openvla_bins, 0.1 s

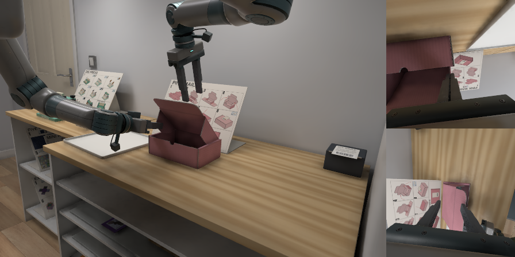R -2 -122 913, 14 85 51, -63 47 -61, 64. L -137 -11 1041, 55 3 84, -82 -16 55, 2. Base. Camera 375, 4 -96 -26

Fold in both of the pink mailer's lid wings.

127 128 129 128 128 128 127 128 128 129 128 128 128 0 128 128 128
